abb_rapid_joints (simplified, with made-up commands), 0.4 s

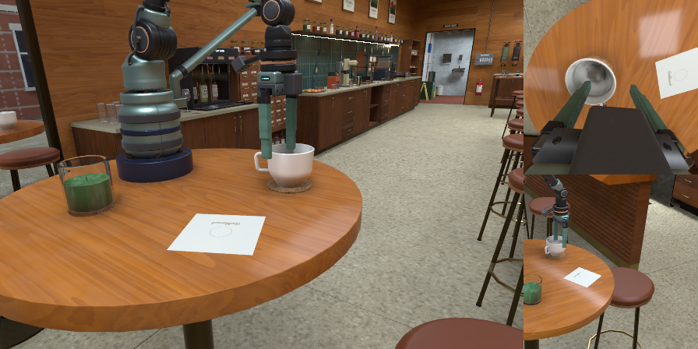R joints -7 14 127 40 6, 332 41 90, 0 0 -100, 2 -100 0, 74. Camera 673 -477 235, -57 76 -31, 81 59 -3
MoveAbsJ [-7.0,13.7,126.7,39.7,6.1], v10, fine, tool0;
g_MoveTo 74.4;

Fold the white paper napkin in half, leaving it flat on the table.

MoveAbsJ [4.8,12.3,123.1,45.5,-14.0], v200, fine, tool0;
g_MoveTo 80.0;
